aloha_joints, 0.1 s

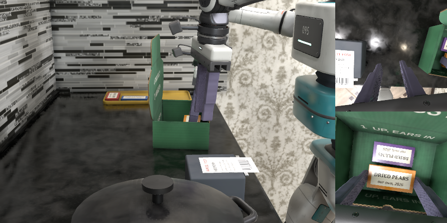R joints 101 27 -103 110 -93 79 -91, 438 -83 922, 17 -3 -99, -11 -99 1, 103. L joints 133 40 -125 110 -62 70 -109, 435 170 1022, 7 -10 -99, 25 -96 11, 40. Torso joints 355. Base. Camera 539 1078 1291, -2 -96 -28, -100 2 0
[2.321, 0.706, -2.180, 1.923, -1.078, 1.215, -1.897, 0.32, 1.770, 0.474, -1.800, 1.926, -1.626, 1.384, -1.580, 0.81, 0.355, 0.000, 0.000, 0.000]

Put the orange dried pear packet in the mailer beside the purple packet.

[2.321, 0.706, -2.180, 1.923, -1.078, 1.215, -1.897, 0.32, 1.719, 0.475, -1.836, 1.934, -1.703, 1.336, -1.553, 0.79, 0.355, 0.000, 0.000, 0.000]
